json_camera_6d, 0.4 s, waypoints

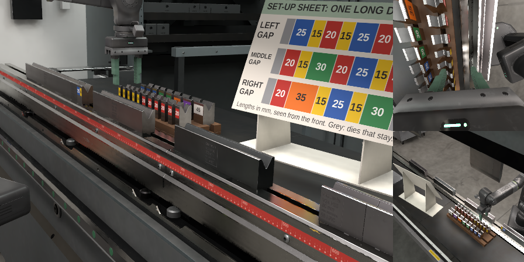R -199 -146 1422, -3 96 26, -83 12 -55, 55. Base. Camera 339, 3 -97 -25
{"arm": {"position": [-0.199, -0.146, 1.422], "rotation": [0.563, 0.235, -0.793, -0.826, 0.120, -0.551], "gripper": 0.055}, "base": [0.000, 0.000, 0.000]}

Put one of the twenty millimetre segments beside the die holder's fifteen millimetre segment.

{"arm": {"position": [-0.128, -0.133, 1.383], "rotation": [0.562, 0.229, -0.795, -0.827, 0.123, -0.549], "gripper": 0.055}, "base": [0.000, 0.000, 0.000]}
